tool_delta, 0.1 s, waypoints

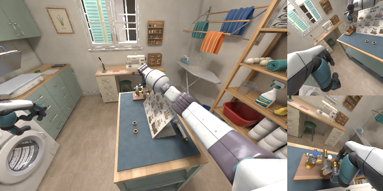R 15 519 875, 1 100 0, 27 0 96, 9, tips 24 36 133, 26 76 135, 9 55 79. L -496 364 273, 0 100 -1, -12 -1 -99, 17, tips 24 -32 133, 25 -85 135, 8 -54 93. Base. Camera 707, 0 59 81, 100 0 0

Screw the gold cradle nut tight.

R501500500500500498491t500501499i500498500m500500500 L500500500500500500501t500499500i500500500m500500500 B500501500
